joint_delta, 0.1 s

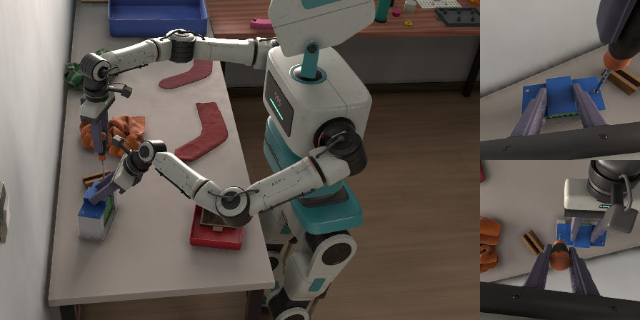R joints 96 14 -85 46 -90 98 -116, 618 -153 252, 0 1 -100, 52 85 1, 31. L joints 65 3 -75 68 -145 60 42, 647 -91 119, 60 -29 -75, -43 -90 0, 48. Torso joints 391. Base. Camera 732 1296 1403, -27 -72 -64, -95 30 7

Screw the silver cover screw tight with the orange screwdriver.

R497494497490498500630490 L500500500499500500500494 B500500500
